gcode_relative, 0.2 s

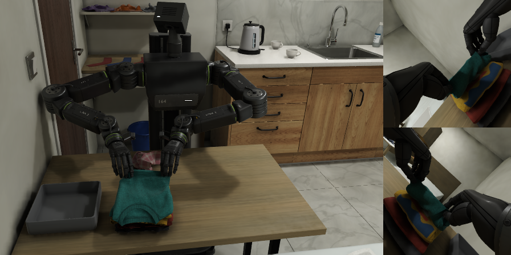R 557 -223 872, 52 14 -84, 81 23 54, 0, tips 14 43 100, 21 51 107, 2 46 105, -11 40 102, -23 41 92. L 567 -104 873, 48 -24 -84, -76 37 -54, 0, tips 14 -40 101, 13 -53 106, 2 -49 104, -11 -45 103, -23 -45 92. Base. Camera 1531 -202 1489, -89 17 -42, 18 98 2

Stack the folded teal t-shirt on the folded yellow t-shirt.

T1 G91 G1 X-3.1 Y0.3 Z-4.9 A-0.2 B0.6 C0.0 S0.0
T2 G91 G1 X-3.1 Y0.4 Z-5.6 A0.2 B0.5 C-0.1 S0.0
